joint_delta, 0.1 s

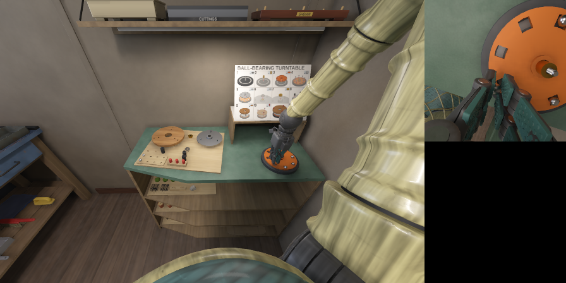R joints 164 28 -36 127 -25 -26 3, 448 -568 77, 1 2 -100, -39 -92 -2, 11. Torso joints 634. Camera 126 -41 614, 69 -36 -63, -46 -89 0

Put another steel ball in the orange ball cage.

R493507490496493509495489
